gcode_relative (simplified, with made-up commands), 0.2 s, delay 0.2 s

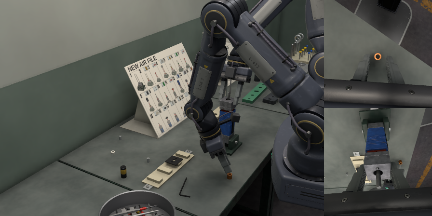R 362 -119 186, 7 37 -93, -98 18 0, 44. L 310 78 47, -40 -14 -91, -33 94 0, 30. Base. Camera 77 1126 721, 36 -84 -41, -92 -39 -2

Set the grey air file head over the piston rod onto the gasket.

T1 G91 G1 X-0.3 Y0.0 Z-1.1 A0.0 B0.0 C0.0 S58.8
T2 G91 G1 X-3.1 Y-0.4 Z-4.2
